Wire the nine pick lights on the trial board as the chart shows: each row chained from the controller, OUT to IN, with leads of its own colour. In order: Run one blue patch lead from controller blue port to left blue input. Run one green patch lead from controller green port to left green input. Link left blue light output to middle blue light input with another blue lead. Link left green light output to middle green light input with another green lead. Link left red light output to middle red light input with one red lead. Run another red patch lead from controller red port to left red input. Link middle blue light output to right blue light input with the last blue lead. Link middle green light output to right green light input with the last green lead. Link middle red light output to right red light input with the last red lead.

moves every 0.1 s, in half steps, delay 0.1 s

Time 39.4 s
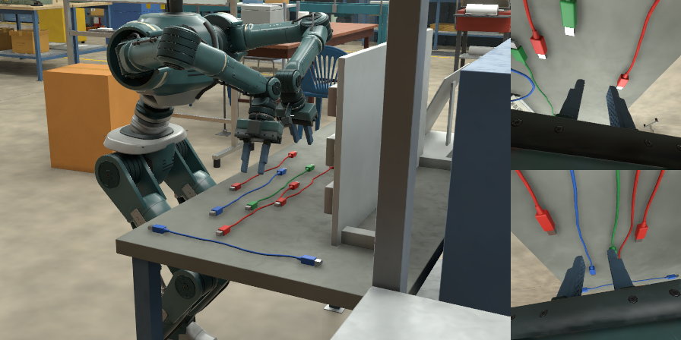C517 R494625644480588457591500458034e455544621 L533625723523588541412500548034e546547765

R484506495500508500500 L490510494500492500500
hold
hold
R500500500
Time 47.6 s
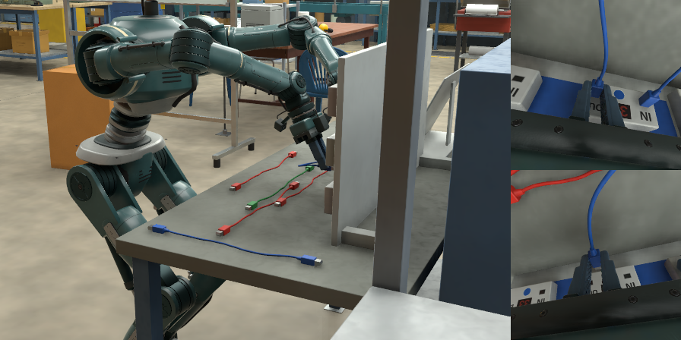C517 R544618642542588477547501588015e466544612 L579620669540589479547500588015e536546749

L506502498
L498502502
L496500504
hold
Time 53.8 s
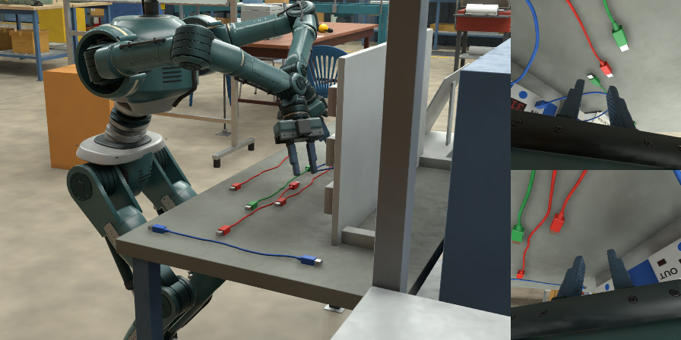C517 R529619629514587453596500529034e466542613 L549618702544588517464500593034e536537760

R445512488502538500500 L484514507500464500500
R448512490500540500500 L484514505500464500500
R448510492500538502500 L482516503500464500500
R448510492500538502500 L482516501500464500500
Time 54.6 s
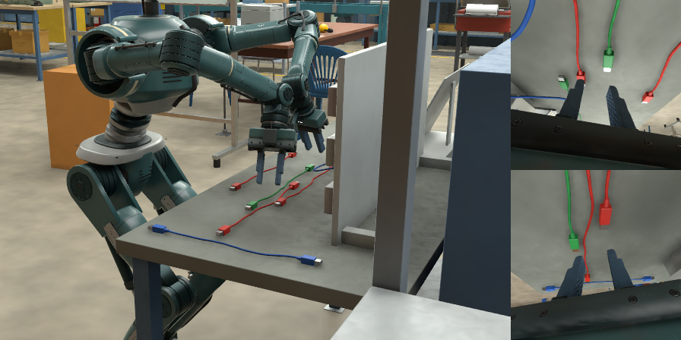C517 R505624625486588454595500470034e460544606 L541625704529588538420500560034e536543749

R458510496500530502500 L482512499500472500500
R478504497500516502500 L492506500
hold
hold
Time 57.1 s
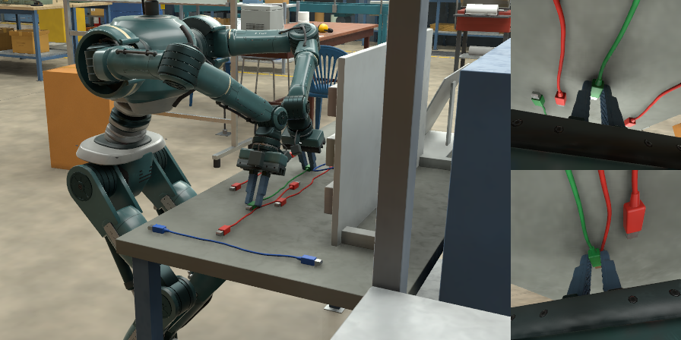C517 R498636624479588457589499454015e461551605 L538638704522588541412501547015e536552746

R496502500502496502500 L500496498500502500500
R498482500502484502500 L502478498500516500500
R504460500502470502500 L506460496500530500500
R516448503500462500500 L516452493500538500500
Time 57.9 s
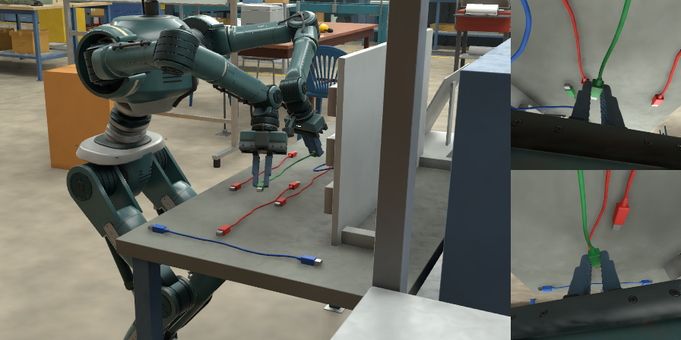C517 R505623626496588453600500493015e458542605 L545624700536588530437500578015e536542751

R539460514500460500500 L533460481500538500500
R539460514500462500500 L531462479500540500500
R539462516500462500500 L531462477500540498500e495472516
R539464518500460498500e498474508 L529462475500538498500
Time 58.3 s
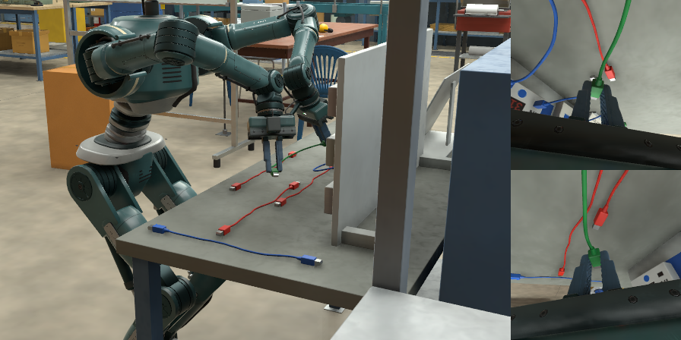C517 R512616628508588453598501518015e458538606 L551617697543588520458500591015e536538754

R539462518500460498500 L529462475500538500500
R541462520500460500500 L527462473500540500500
R543462522500462500500 L525462471500540500500
R543462524500462500500 L525462471500538500500
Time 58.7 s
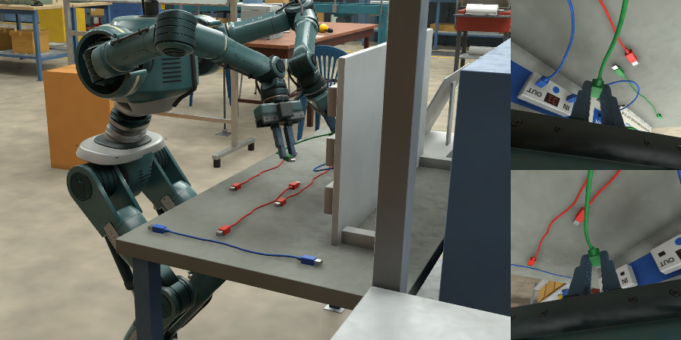C517 R522607633522588458587501548015e458533608 L557608690547588505489500599015e534533758

R543462526500460500500 L525460469500538500500
R543462528500460500500 L523462467500540500500
R545462530500460500500 L523460467500540500500
R547462530500462498500 L521460465498540500500
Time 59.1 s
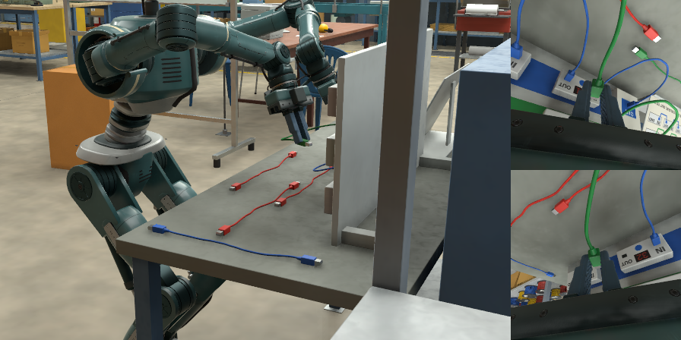C517 R531599639533588466570501572015e459531610 L562600683546588492518500598015e534531761

R549462526500462498500 L524462463500538498500
R559470513500464500500 L534472458500536498500
R562482499500468500500 L540482458500532500500
R542494496502480500500 L529492473500522500500
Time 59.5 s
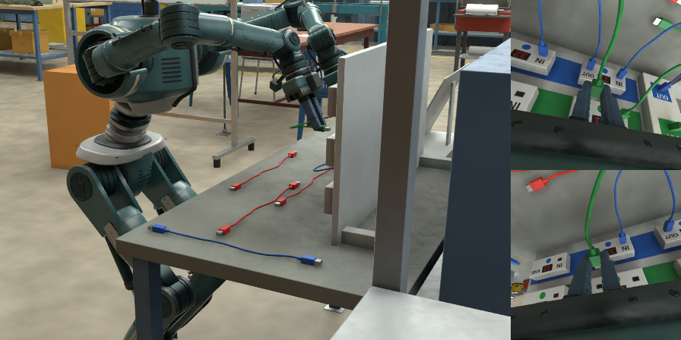C517 R541593643540588475552501586015e460530611 L568594676543588481540500592015e534532761

hold
R500498500 L500498500
hold
hold
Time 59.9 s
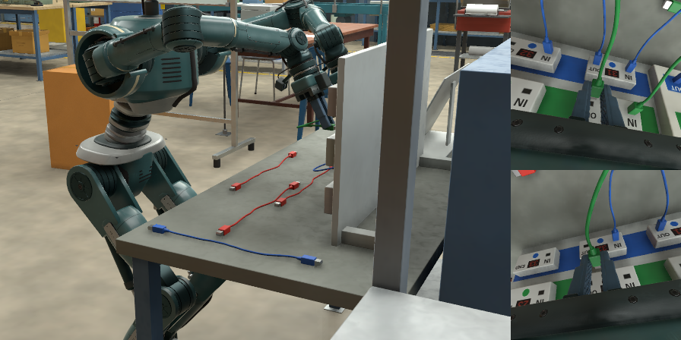C517 R545592642541588478546500589015e461532612 L570593674542588478546500589015e534533760

L512502493500500502500
L521502487500502504500
L523502485
L519500487
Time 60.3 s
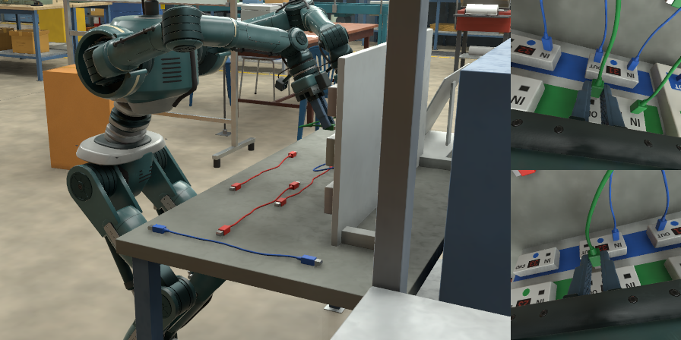C517 R545593642541588478547500589015e461532612 L574594672540589478547501588015e535534757

L518500489
L518500491
L520500491
L520500489
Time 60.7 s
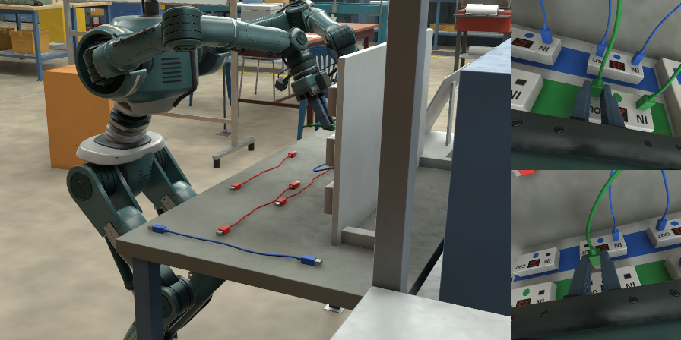C517 R545592642541588478547500589015e461532612 L577594670540589478547501588015e535535755

L524500489500500498500
L524502489
hold
hold
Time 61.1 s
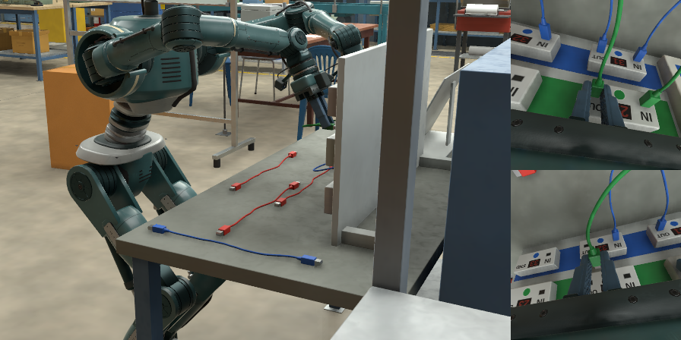C517 R544592643541588478546500589015e461532612 L579594669539590479547500588015e535536752

L506502498
L498502502
L496502502
hold
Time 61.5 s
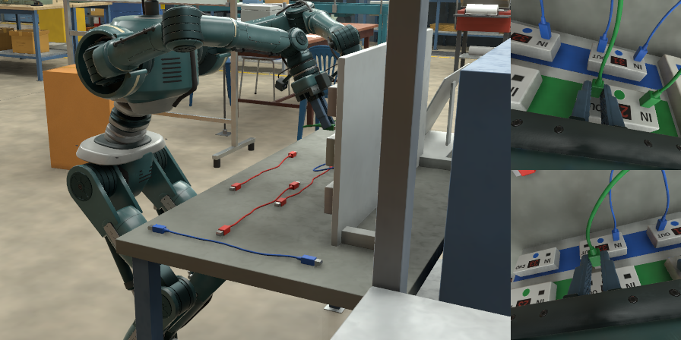C517 R545593642541588478547500589015e461532612 L579594669541589478547500588015e535536753

hold
L498500502502500502519
hold
L498500502500500500500
hold
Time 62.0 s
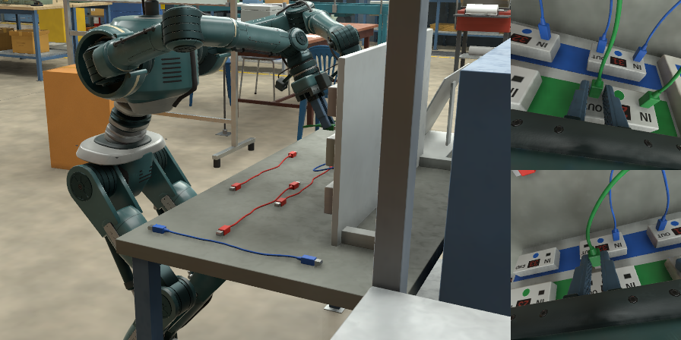C517 R545592642541588478547500589015e461532612 L579594669540589478547500588031e535536753

R504500502 L498496502
R519500513 L488476507
R535500527 L479456519e493468522
R543498530 L472454547
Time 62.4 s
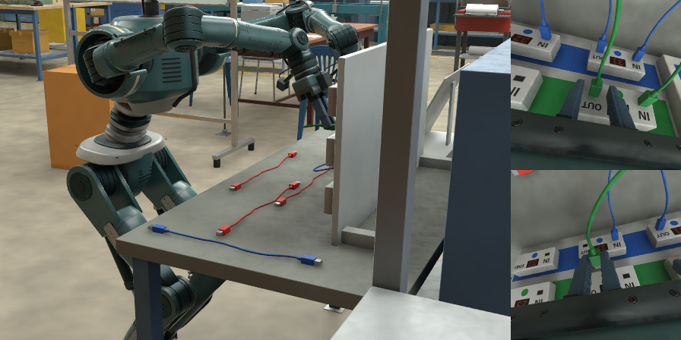C517 R546592643541588478547500588015e463532613 L578592670541589478547500588034e535535754

R541498524 L469462573500498500500
R541498516 L465470582
R538500508 L463472574500498498500
R524500503 L474484547
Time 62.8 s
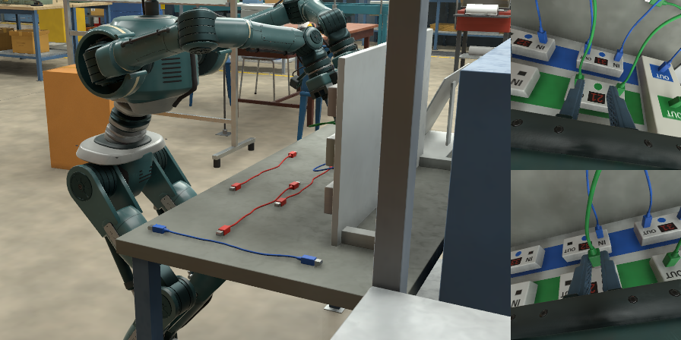C517 R556592649541588478547501588015e471535622 L570583685541588478546500589034e532528772

L491496518500500500500
hold
hold
R512500493498500498500
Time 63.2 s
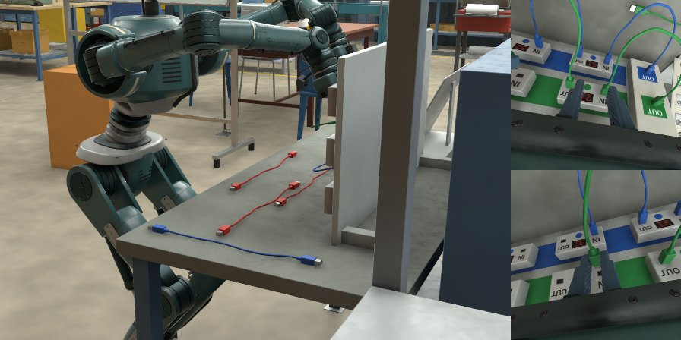C517 R558592649541588478546500589015e471535623 L568581689542588478546500589034e532528775

R521500487496500496500
R523502487
R520500489
R518500491
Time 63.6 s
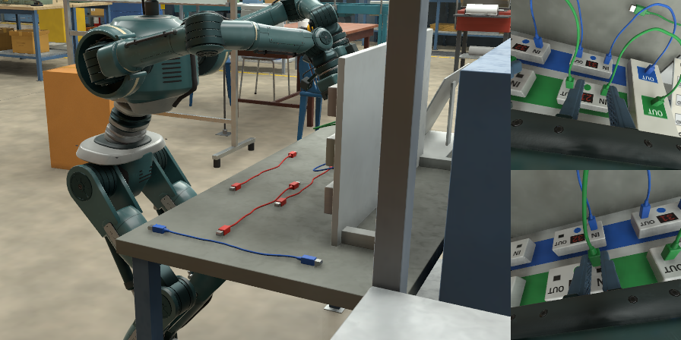C517 R561592647543587476547501589015e472536624 L568581689542588478546500589034e532528775

R518500491
R520500489
R521500487
R523500487
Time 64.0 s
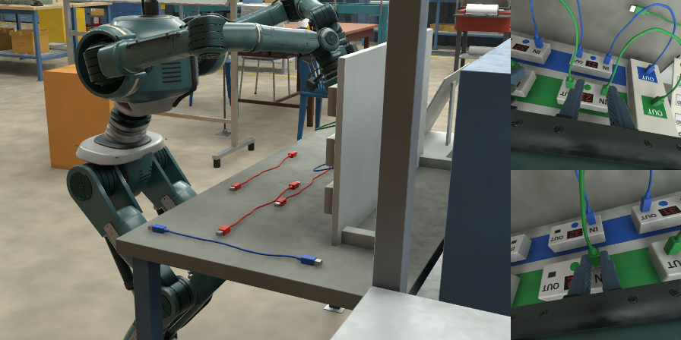C517 R565592645542588477546501589015e474538626 L568581689542588478546500589034e532528775

R523500485
R520502489498500496500
R516502489
R508502494
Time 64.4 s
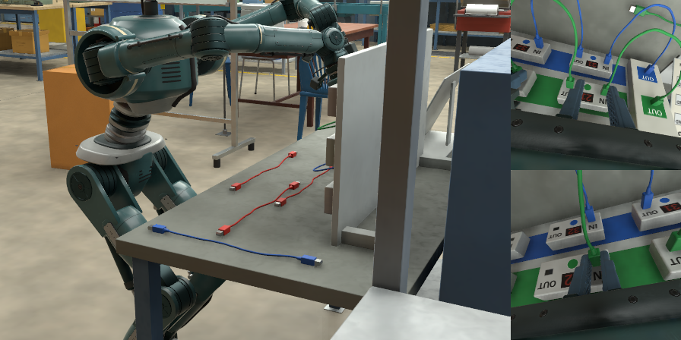C517 R567592644541588477546502589015e475539628 L568581689542588478546500589034e532528775

R500502498
R498500500
R498500500
hold
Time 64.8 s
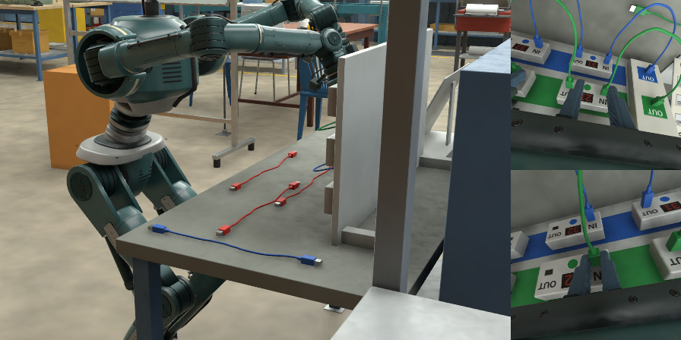C517 R566592644543587476546501589015e475538627 L568581689542588478546500589034e532528775

hold
R498500500500500500519
hold
hold
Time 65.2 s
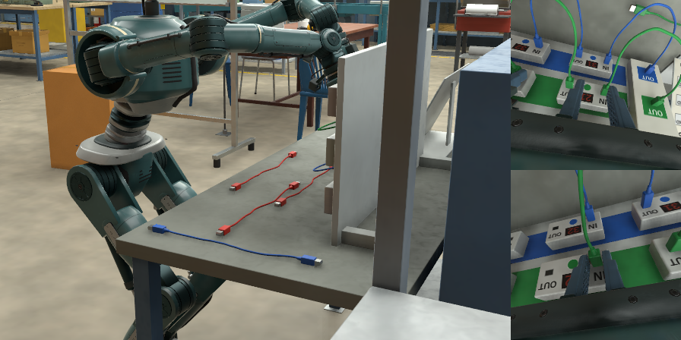C517 R566592644543587476546501589029e474538627 L568581689542588478546500589034e532528775

hold
hold
hold
R492488500500502500500 L486500491500492500500
R474468503500504500500 L463500474500478500500
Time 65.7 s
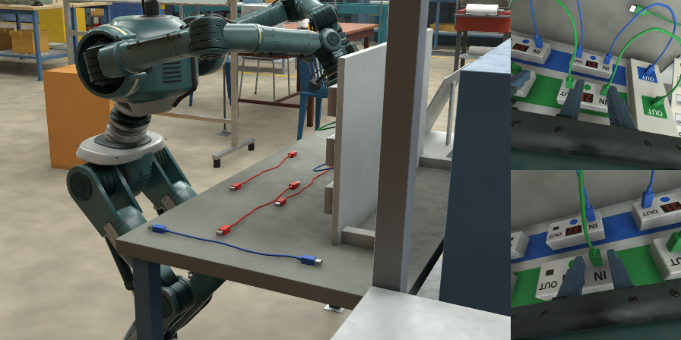C517 R566591644543587476547501588034e474537626 L567581688542588479544500590034e532527774

R453470484500514500500 L443498466500468500500
R436500449500526500500e462474456 L437498473500466500500
R431526425502536502500 L439500483500466500500
R430534419502538502500 L439502485500464500500e484472449
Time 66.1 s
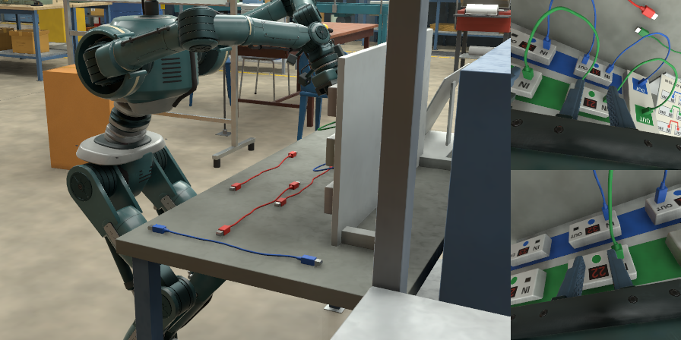C517 R554590636539587469561501579034e467532618 L555581683546588489522500598034e530523763

R431534423500540500500 L439500483500464502500e482472445
R431534425500540500500 L439500481500466502500
R431534429500538502500 L441502479500466500500
R433534431500538502500 L443506478500464500500
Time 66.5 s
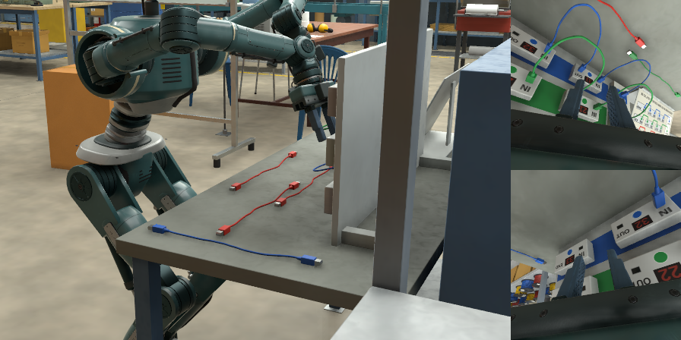C517 R541596621530587461579500562034e460532610 L544581679547588500500500600034e527519754

R433532437500538500500 L447510478500464500500
R431532441500538500500 L453516478500466500500
R430532445502538500500 L461526480500466502500
R430532449502540500500 L467534481500464502500
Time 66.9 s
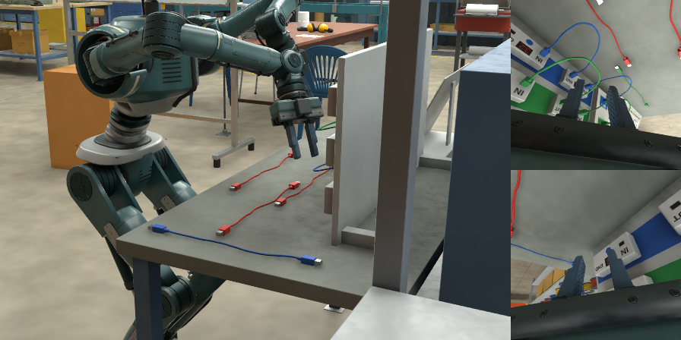C517 R525604607517587454594500535034e450535601 L532585674545588514471500596034e523518738

R430532453500540502500e469506477 L477544483500464500500
R430532457500538502500e469506479 L483552483498466500500
R430532461500538500500e467508479 L489562484498466500500
R430532463500538500500 L495568486500466500500
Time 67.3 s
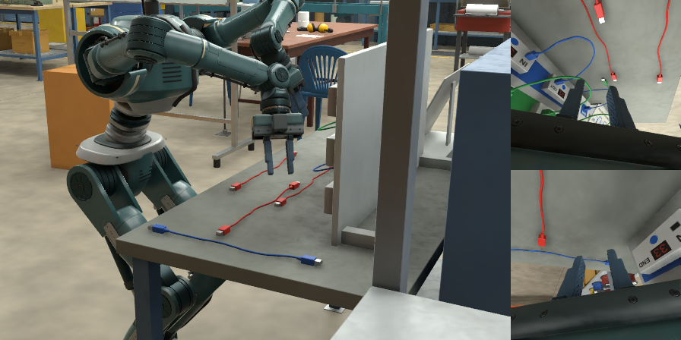C517 R510611597504587452600500507034e444537596 L528595670540588524447501585034e521524727

R433532467500538500500 L497574486500466500500
R433534469502538502500 L497576484500466500500
R435534471502540502500 L493576482500466500500
R437534471500540500500 L491576482500466500500
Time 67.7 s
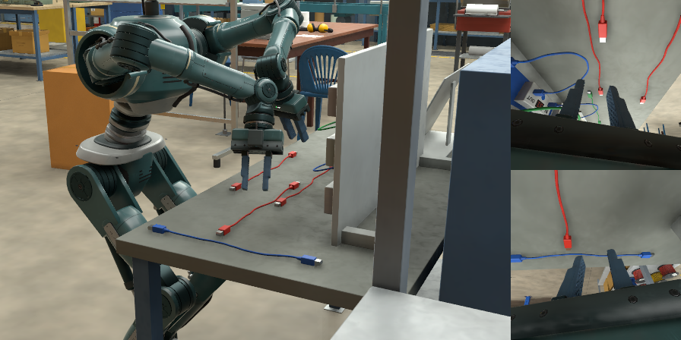C517 R498617591492588453598500483034e438539593 L528609668534588533430500571034e520532720

R439534471500538500500 L489576480498464500500
R439536471502538500500e465536481 L487576481498466500500
R451528478500530500500e471532485 L489560482498474500500
R476514489500514500500 L494530490
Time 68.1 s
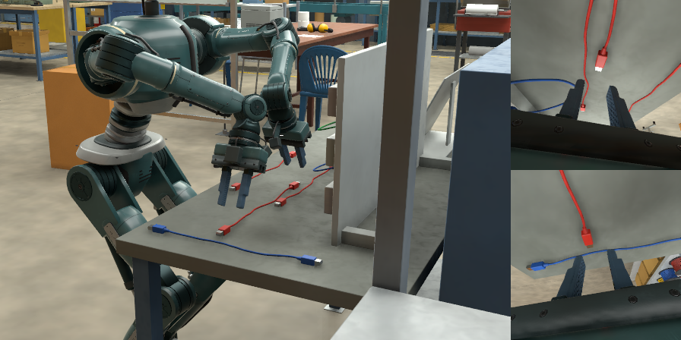C517 R484625585478588458589500454034e430546588 L525626663524588541413500550034e517548710

L498506498500496500500
L500500502500500500500
R500500500
R500512500 L502512502500502500500
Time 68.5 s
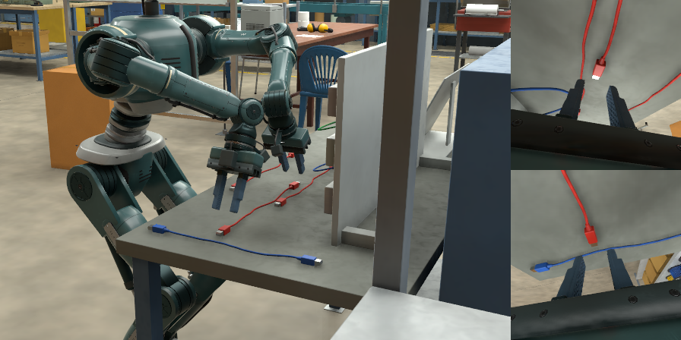C517 R483625585478588458588500453034e429546588 L525627663523588541413500549034e516549710

R498536502500498500500 L502532504500506500500
R498550504 L500546504500508500500e504532500
R498548502 L500544504e506536504
R500536500 L500532502
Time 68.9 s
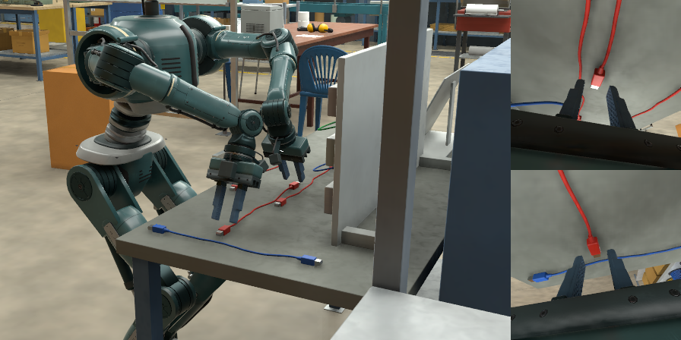C517 R483633585478588458589500454034e431549588 L525634664524588540414500552034e517553710

R500524500 L502522500
R500512500 L500512498
hold
hold
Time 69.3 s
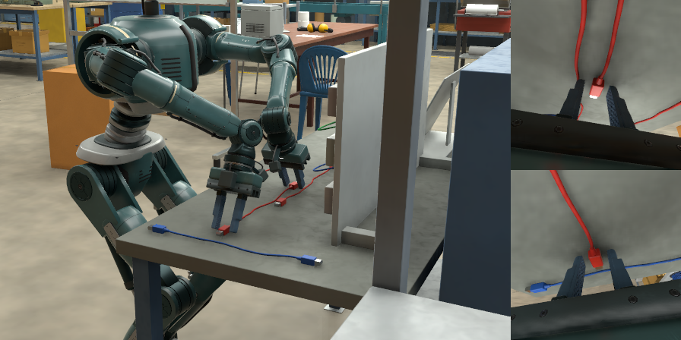C517 R482637585478588458589500454034e432552588 L525637664525588540414501552034e517557710

hold
R500500500500500500466 L500504500500500500466
hold
hold
hold
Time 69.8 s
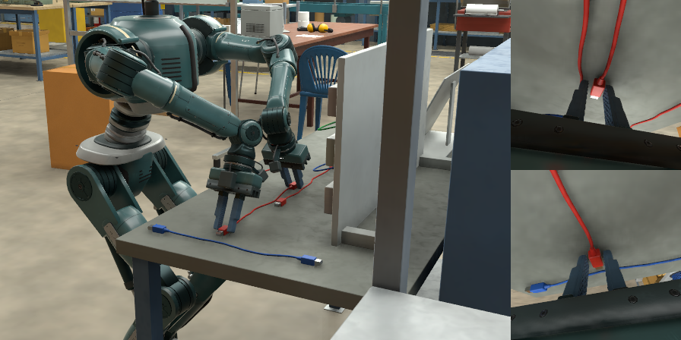C517 R482637585478588458589500454016e432552588 L525637663525588540414501552016e517557709

hold
hold
R502484502500494500500 L496490504500506502500
R504454504500484500500 L496462504500516502500
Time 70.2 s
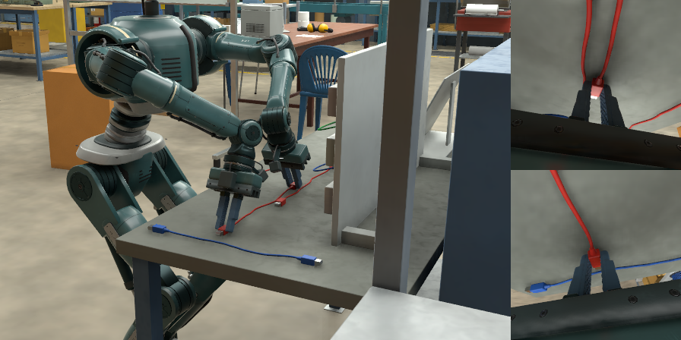C517 R482637585478588458589500454015e432552588 L525637664526588540415501552015e517556710

R505428514500476500500 L500434510500524502500
R505416530500470500500 L499418520500528500500
R506414542500466502500 L497412530500530500500
R506412548500466502500 L497410534502532500500
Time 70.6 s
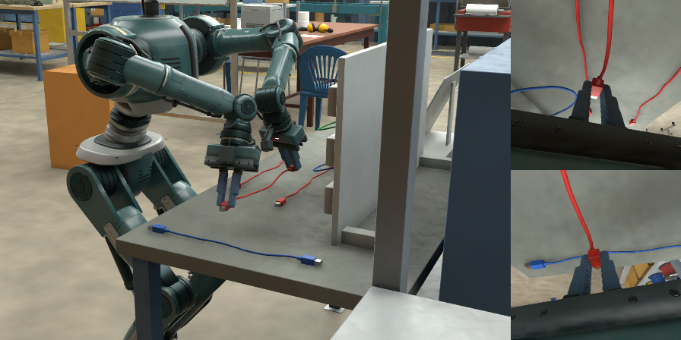C517 R484620591488588454597500475015e426544588 L525621667533589533427501569015e521542717

R506412550500466502500e486456507 L495410534502532500500
R508412550500466500500e488454509 L495410534502534500500
R508410552500466500500 L495410534502534500500
R508412552500466500500 L495412534502532500500
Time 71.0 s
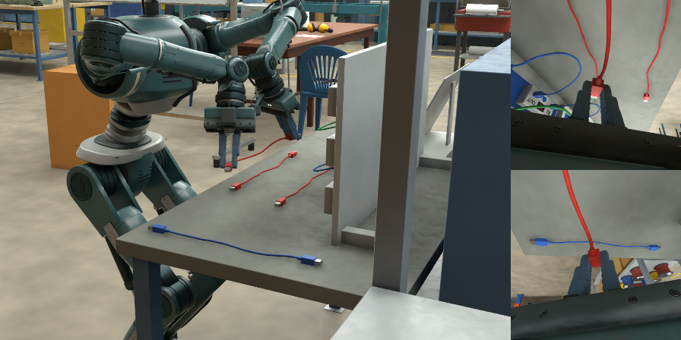C517 R485603600499588453600500497015e424537589 L524604674539588526444501583015e523531726

R510412554500464500500 L493412532500532500500
R510412556500464502500 L493410530500534500500
R514414555500466502500 L497412528502534500500
R520420555500466500500e507456522 L503418526502532500500
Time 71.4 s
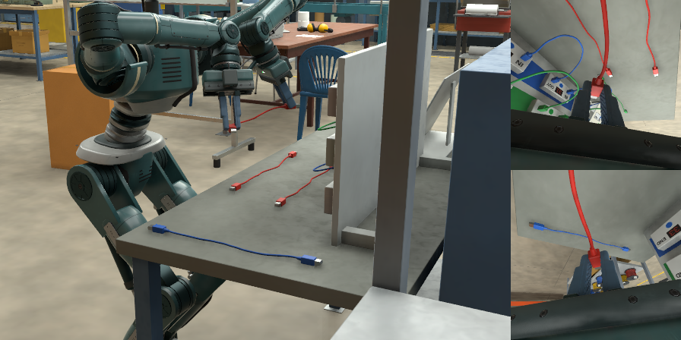C517 R487582613512588454597500526015e423527592 L523583681545588514469501595015e524518742

R532428555500464500500 L515428519502534500500
R544438554500464500500 L529438515500534500500
R558454552500464500500 L546452506500534500500
R574468551500464500500 L562466499500534500500e510504548
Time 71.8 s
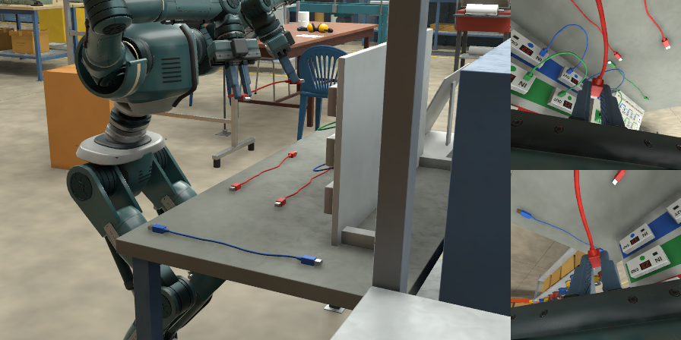C517 R494570623522588458588501547015e426521596 L527571684547588504490501600015e524514752

R586482548500464500500 L574480491500534500500e512512540
R596490546500464500500 L585490486500534500500
R602498544500464498500 L591496482500534500500
R604500544502464498500 L593498480500534498500
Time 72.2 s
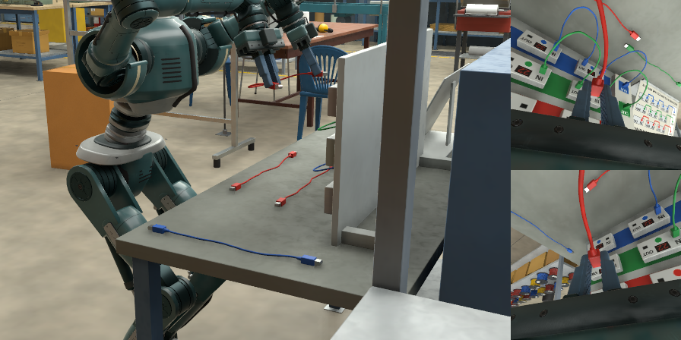C517 R516566634532588466571501571015e442519604 L546567682546589491518500598015e528519762

R604502544502466498500 L591500478500534498500
R604502540500466498500e564510541 L589500478500532498500
R597502528500470498500 L581500475500528498500
R584500508500478498500 L571498471500524498500
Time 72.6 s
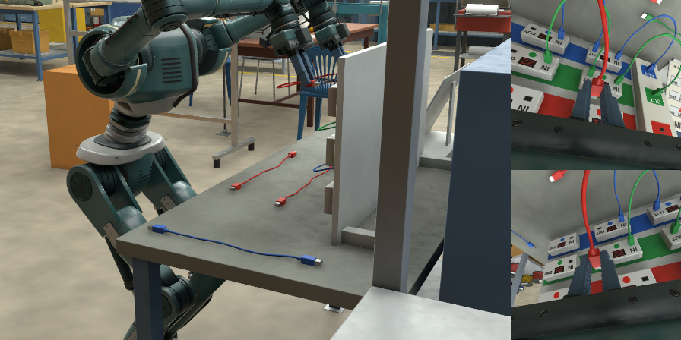C517 R535566642539588474554501584015e452520610 L562567678543588482538500593015e531524763

R560500495500486498500 L549498474500516498500
R530500493 L523500485
hold
R498500498500500500500
